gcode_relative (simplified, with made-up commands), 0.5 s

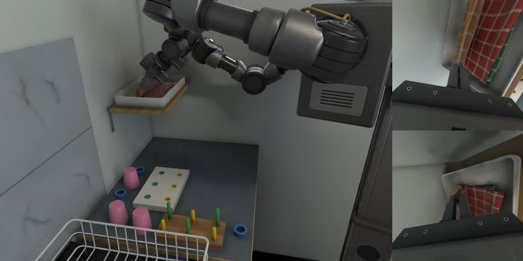R 781 -98 1227, 72 8 -69, -66 -21 -72, 9. L 715 110 1226, 72 8 -69, -66 -22 -71, 3. Base. Camera -3 888 1531, 48 -76 -44, -86 -52 -3

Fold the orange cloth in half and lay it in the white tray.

T1 G91 G1 X-20.0 Y-6.7 Z-21.4 A-2.6 B7.7 C-0.1 S4.8
T2 G91 G1 X-19.3 Y-7.0 Z-22.3 A-2.4 B7.8 C-0.2 S0.0
